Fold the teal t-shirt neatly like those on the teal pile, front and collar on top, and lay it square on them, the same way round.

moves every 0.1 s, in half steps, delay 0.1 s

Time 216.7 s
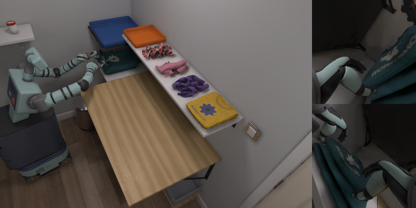C546 R407812673533583545549444567050t513508605i518570606m503571605e381776563 L385811711546572552452570447050t513492605i518430606m504429605e289832664

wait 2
R498496498
L498496500
L500496500
hold
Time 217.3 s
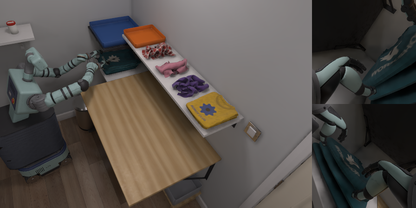C546 R407812673533583545549444567050t513508605i518570606m503571605e381776563 L385811712546572552452570447050t513492605i518430606m504429605e289832664

L500496498
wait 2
R500500500t500502500i500498500m500497500 L500500500t500497500i500502500m500503500
R504504503t500508500i500492500m500492500 L501504504t500492500i500508500m500508500
R506506503t500511500i500489500m500488500 L503504505t500488500i500511500m500512500
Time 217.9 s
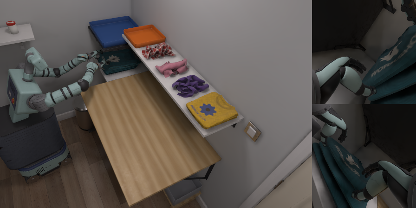C546 R407812673533583545549444567049t513508605i518570606m503570605e381777563 L386811712546572552452570447049t513492605i518430606m504429605e289831664

R506504503t500511500i500490500m500490500 L505502505t500496500i500505500m500505500
R503502505t500507499i500495499m500497500 L507500505t500492498i500505499m500503499
R505498505t500501500i500497500m500498500 L505498505t500499500i500503500m500502500
R506498503t500503499i500496499 L503498505t500497500i500503500m500502500
